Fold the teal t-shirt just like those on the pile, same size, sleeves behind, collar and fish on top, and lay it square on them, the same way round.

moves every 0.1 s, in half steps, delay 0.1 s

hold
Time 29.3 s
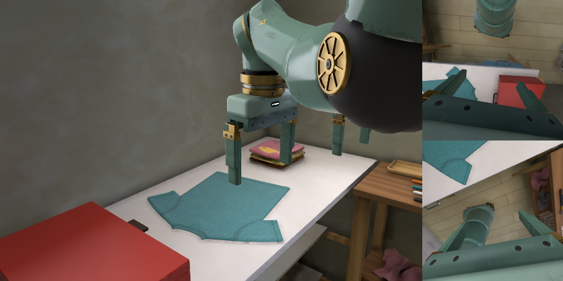C518 R582568438500600500578500563110e644483414 L520555377500600499422499438110e530504305

Le489500498
Le472498496
Le464498494
hold
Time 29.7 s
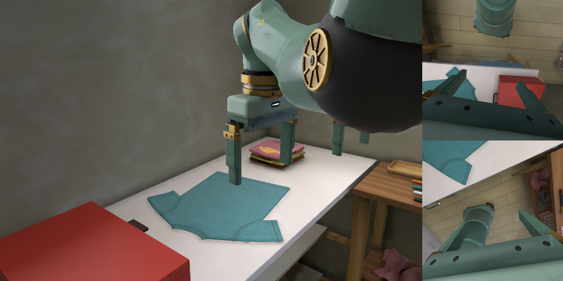C518 R582568438500600500578500563110e644484414 L520555377499600499422499438110e528504305

hold
R502498499 L502498499
hold
hold
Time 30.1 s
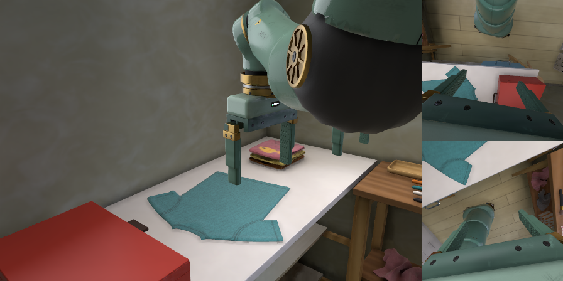C518 R582567438500600500578500563110e644484414 L520555377500600499422499438110e525504305

hold
B501499500
B504495501
B507491503
B510487504
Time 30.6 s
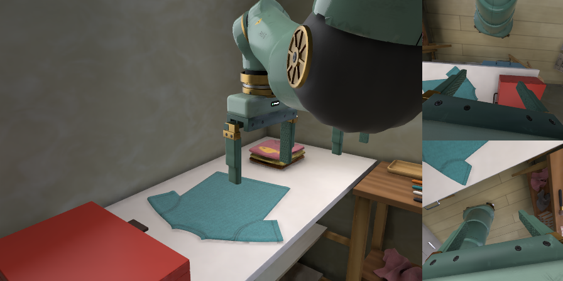C518 R582567439500600500578500563110e644484415 L520555377500600500422500437110e525504306

B514483505
B518479506
B520476507
B523473508
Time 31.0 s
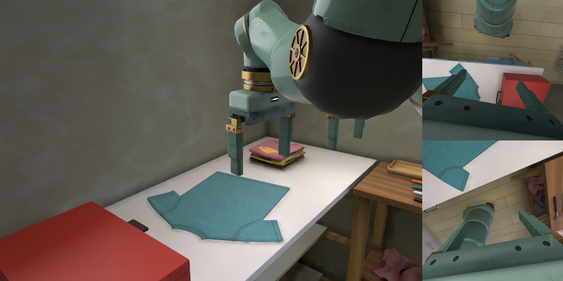C518 R582567449500600500577500564110e645484425 L521555387500600499423499436110e527504314

B526469509
B528466510
B529464511
B530463511
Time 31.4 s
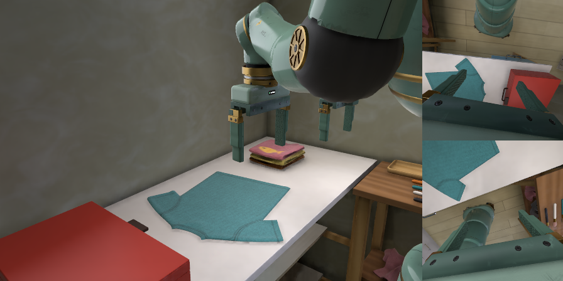C518 R582567466500600500575500566110e645483442 L522555402500600499425499434110e531504329

B532462511
B533461512
B533461512
B533461511
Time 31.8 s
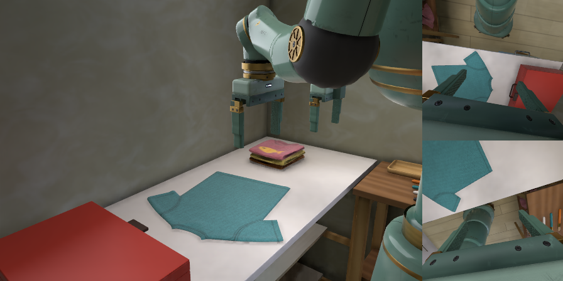C518 R581567486500600500573500569110e645483465 L524555420500600499427499431110e534504347

B532461511
B531462511
B530464511
B528466510
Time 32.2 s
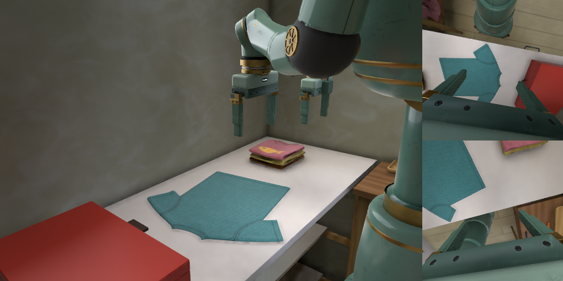C518 R580568507500600500570500571110e644483488 L525555439500600499429499429110e538504367

B526468509
B524471508
B521474508
B518478507
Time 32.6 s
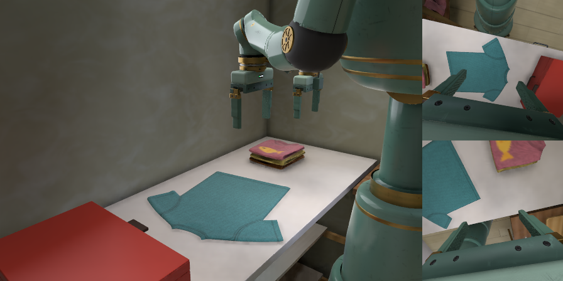C518 R578568524500600500568500573110e643483507 L525555455500600499431499427110e540504382

B515482505
B512486504
B509490503
B505494502
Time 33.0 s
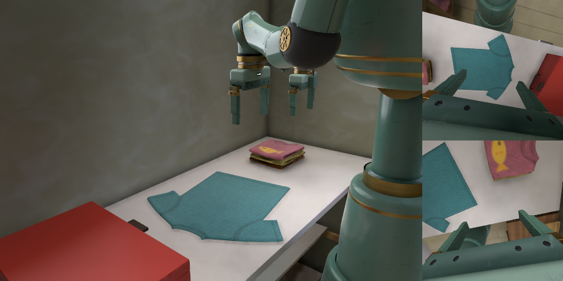C518 R577568533500600500567500574110e642483518 L525555463500600499432499426110e541504392

hold
hold
hold
hold
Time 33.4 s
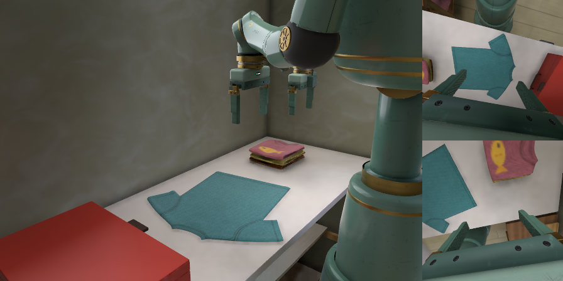C518 R577567534500600500567500574110e642483520 L525555464500600499433499426110e541504394

hold
hold
R500504500 L500504500
R500514497e500518497 L500514497e500514500
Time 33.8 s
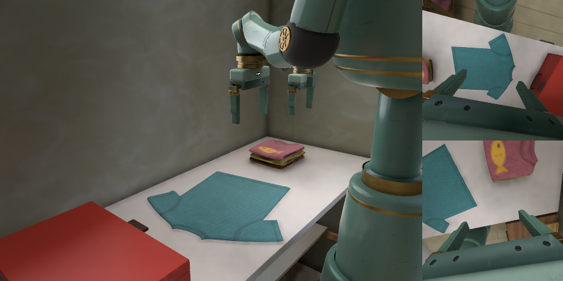C518 R577568534500600500567500574110e642484520 L525555464500600499433499426110e541504394

R500526497e503532498 L500526497e500530500
R500538500e503544498 L500538500e500542500
R500546503e499548496 L501548502e500544500
R500554500e496550495 L500554500e497544500
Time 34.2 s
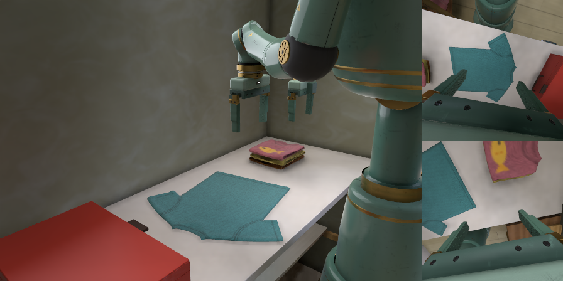C518 R577574534500600500567500574110e642489519 L525562464500600499433499426110e541509394

R500552497e496548495 L499550498e497542500
R500542497e500544497 L499542498e500542500
R500538500e502542499 L500538500e500542500
R501540502e502544499 L502540499e500542500
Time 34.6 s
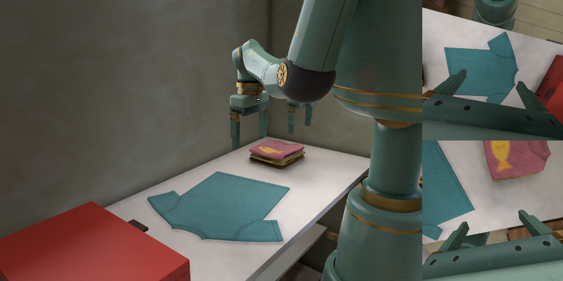C518 R577585533500600500567500574110e641500518 L524572463500600499433499426110e541518393

R502542499e502544499 L500542500e500542500
R502542499e500544500 L500544500e500542500
R500542500e500544500 L500542500e500542500
R500540500e500544500 L502540499e500542500
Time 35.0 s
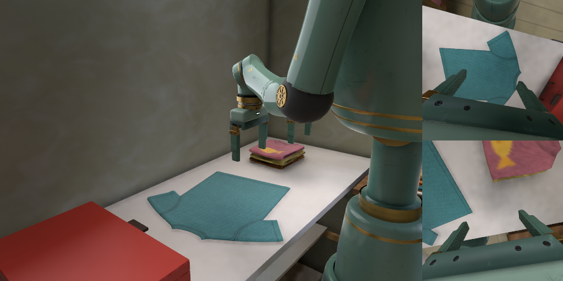C518 R577594534500600500567500574110e641509518 L525582464500600499433499426110e541527394

R500540500e500542500 L502538499e500542500
R500538500e500542500 L500540500e500542500
R500540500e500544500 L500542500e500542500
R500540500e502544499 L500540500e500544500
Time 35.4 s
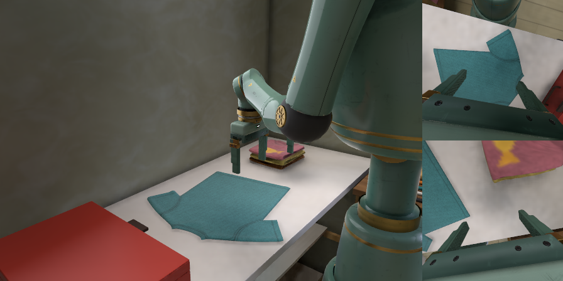C518 R577602534500600500567500574110e641518518 L525590464500600499433499426110e541536393

R500536500e503542500 L500536500e500544500
R500528500e505540504 L500528500e504544502
R502518499e505528504 L500516500e504530502
hold
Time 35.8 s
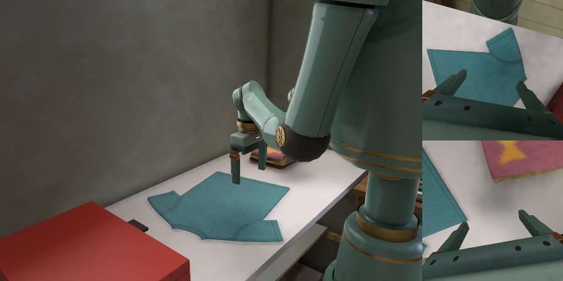C518 R577610534500600500567500574110e642527518 L525597464500600499433499426110e541545394

L502500499
R499500498
hold
hold
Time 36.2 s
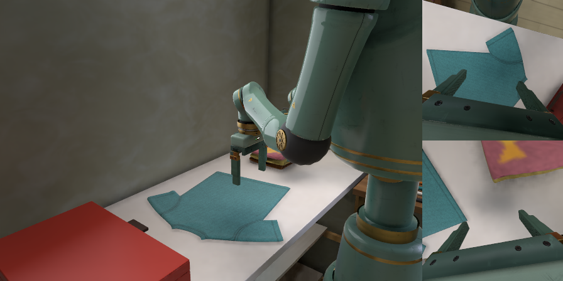C518 R577610534500600500567500574110e642528518 L525597464500600499433499426110e541547394

hold
R500498500e504506502 L499498498e503510500
Re507512507 Le507520503
Re510518510 Le512530506
Re508520511 Le513532508
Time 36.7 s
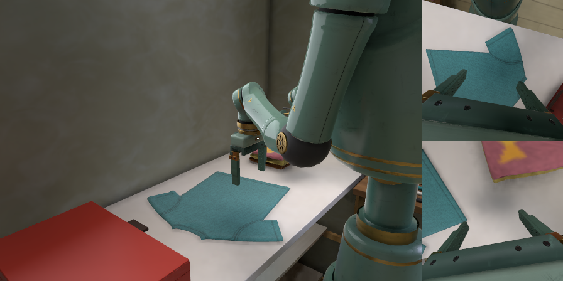C518 R577610534500600500567500574110e643530519 L524597463500600499433499426110e542549394

R500500500e508520511 L500500500e511530509
R500500500e506516508 L500502500e510524507
Re504510505 Le507514507
hold
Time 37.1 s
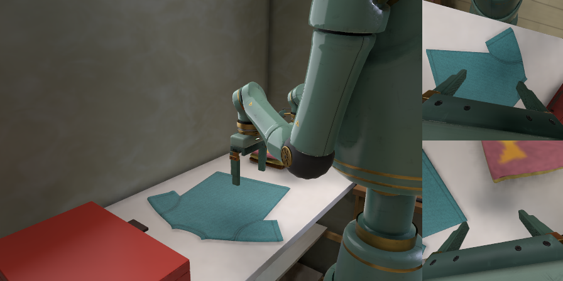C518 R577610534500600500567500574110e645534521 L525598464500600499433500426110e544555395

hold
hold
hold
L500500500e482500496
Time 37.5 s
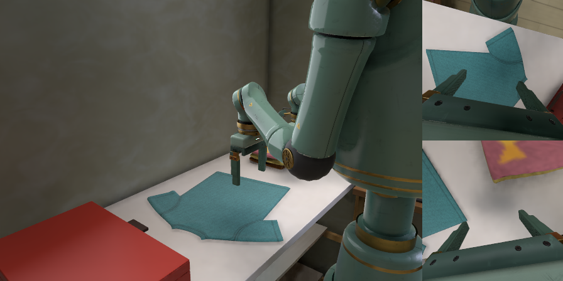C518 R577610534500600500567500574110e645534521 L525598464500600499433499426110e545555396

Le446496487
L500498500e417490481
Le404480483
L502500499e401472490
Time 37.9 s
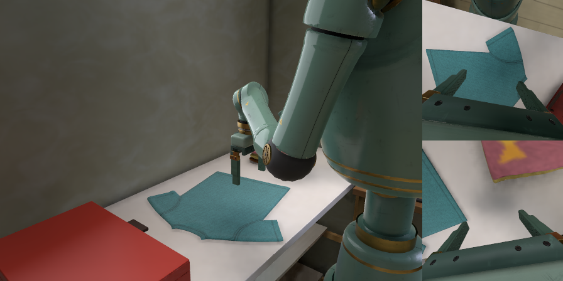C518 R577610534500600500567500574110e645534521 L524597464499600499433499426110e535554394

Le402462494
Le405454502
L502500499e410448509
Le417444515
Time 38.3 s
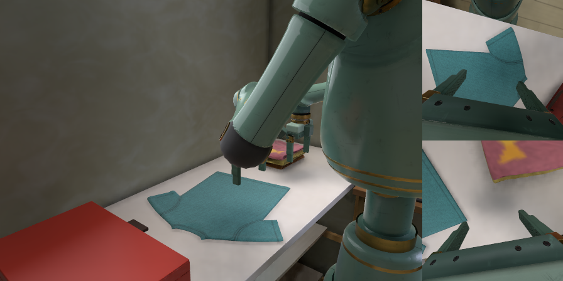C518 R577610534500600500567500574110e645534521 L525598464499600499433499426110e515547393

Le425438520
Le433434524
L502500499e441430531
Le449428535
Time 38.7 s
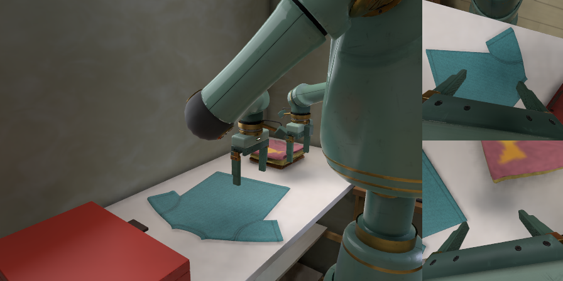C518 R577610534500600500567500574110e645534521 L525598464499600500433499426110e499535397

L500498497499502498500e461438531
Le480464517
hold
hold
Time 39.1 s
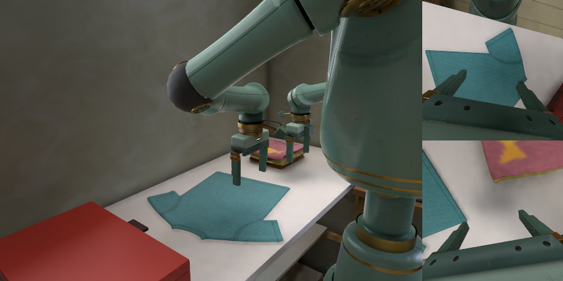C518 R577610534500600500567500574110e645534521 L525598464499600499432499426110e491523403

L500500500
hold
hold
hold
Re504506505 Le494504499
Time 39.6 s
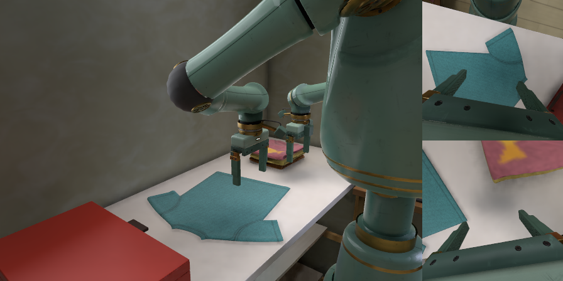C518 R577610534500600500567500574110e645534521 L525598464500600499432499426110e491523403

R500498500e506510508 L502498499e490508500
Re506514508 L499498498e488510501
Re506514508 Le488510501
Re505516511 Le490514503
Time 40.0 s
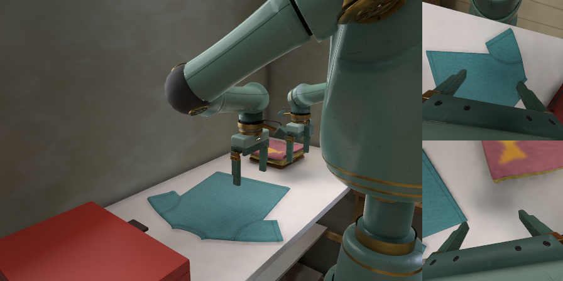C518 R577610534500600500567500574110e646536522 L525597464500600499432499426110e490524403

Re507518513 L502498499e488516504
Re508520514 Le486516505
Re506522515 Le485518506
R500498500e506524515 Le483518507
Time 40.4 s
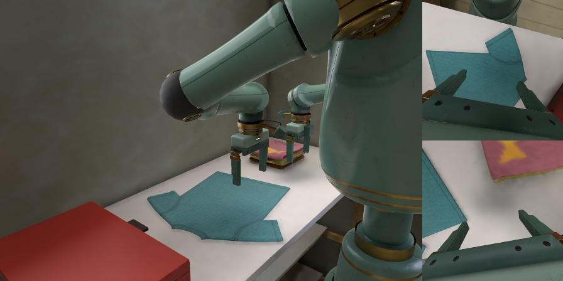C518 R577610534500600500567500574110e647540525 L525597464500600499432499426110e487527404

Re506524515 Le483518507
R500498500e505524516 Le483518507
Re503524518 Le484518509
Re503524518 Le483518510
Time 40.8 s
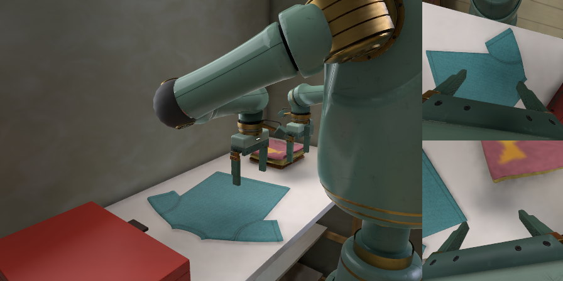C518 R577610534500600500567500574110e648545528 L525597464500600499432499426110e484531405

Re503524518 Le483516510
Re501524519 Le484516512
Re501524519 Le484516512
Re500522517 Le484514512
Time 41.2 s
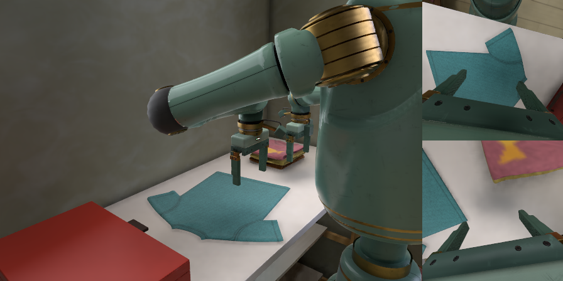C518 R577610533500600500567500574110e649550532 L525597464500600500432499426110e480535408

Re500522517 Le484514512
Re499522518 L499500498e484514512
R500500500e499522518 Le485514513
Re499520518 L500500500e485512513
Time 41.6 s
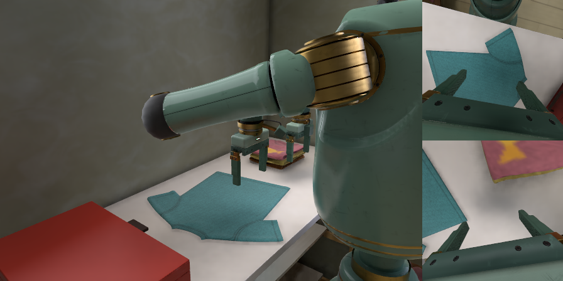C518 R577610533500600500567500574110e649554536 L525597464500600500432499426110e477538410

Re498518514 L502500499e488510514
R500500500e498514511 Le490508510
Re497512510 Le493508507
Re499510508 L500502500e495506506
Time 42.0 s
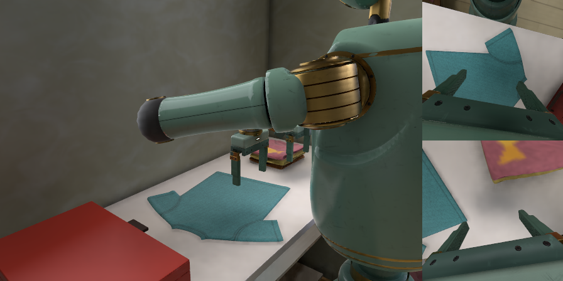C518 R577610534500600500567500574110e649558539 L525597464500600500432499426110e474540412

R500502500 L500502500e495504506
hold
hold
hold
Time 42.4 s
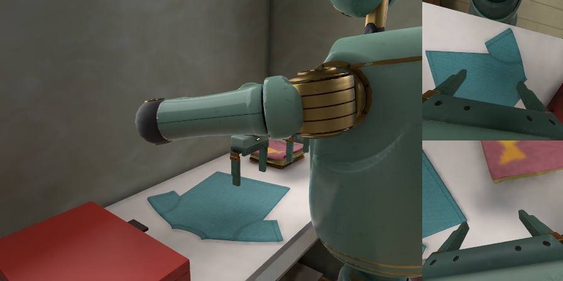C518 R577610534500600500567500574110e649560540 L525597464500600499432499426110e473541414

hold
hold
R498504497500492500497 L502506496500506500497
R494506492500484500493 L504510492500512500494
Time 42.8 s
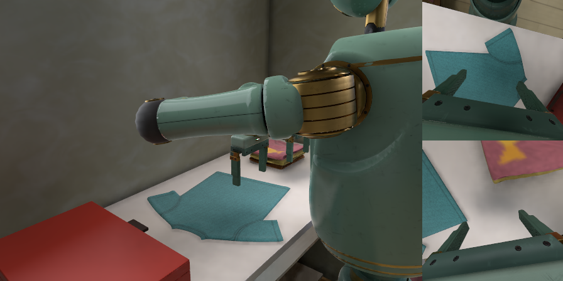C518 R577610534500600500567500574110e648560540 L525597464500600499432499426110e473541414

R493506490500480500500 L506512488500516500500
R492506489500478500495 L508514487500518500495
R492508486500474500500 L508516487500522500500
R492510486500472500494 L508516487500524500495
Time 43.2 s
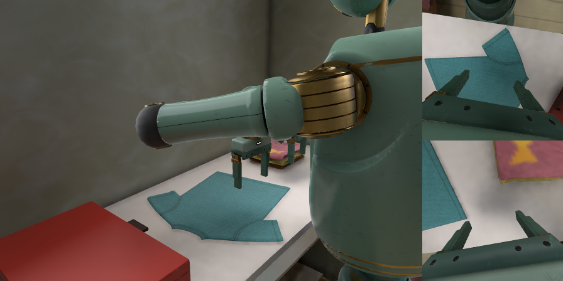C518 R575611532500600500556500583098e647562540 L526600462500600499425499434099e473544413

R491510487500470500500 L509518486500524500500
R489510485500468500494 L509518486500524500495
R488512484500466500500 L511520485500526500500e504528492
R488512484501466502494 L511520485500528500495e503530490
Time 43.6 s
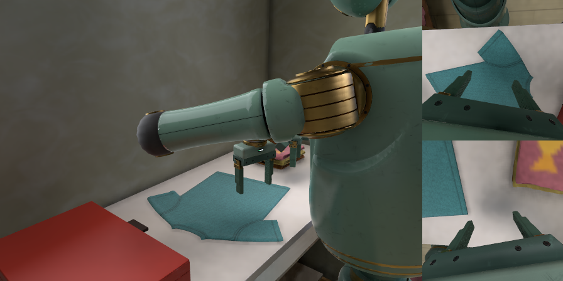C518 R573613529500600500537500593086e644564539 L527604459500600499414499448089e474548411

R487512482500464500500 L511520485500530500500
R488512484500464500493 L510520483500530500494
R487512482500462500500 L511522482500530500500
R489512481500462500494 L511522482500530500494
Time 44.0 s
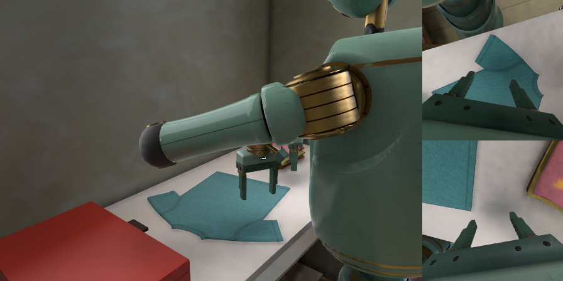C518 R570616526500600500511500599073e641568538 L530608456500600499405499468078e475553409

R489512481500462500500e486524488 L511522482502530499500
R487514482500462500493 L511524482502530499494
R487514482501462502500 L511524482500532500500
R487512482500462500494 L511522482500532500495
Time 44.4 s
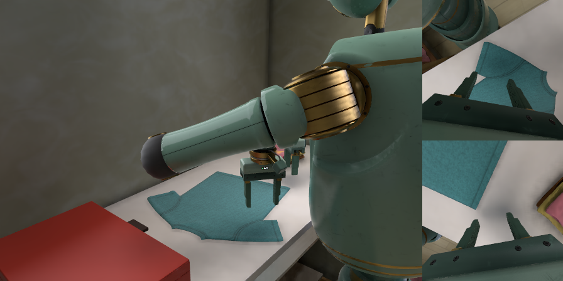C518 R568619522500600500482500598060e638573536 L532613452500600500400500490066e476558407

R487512482500462500500 L511520482500530500500e508526484
R487512482500464500494 L511520482500530500494
R487512482500464500500 L510522483500530500500
R488512484500464500494 L510522483500528500496
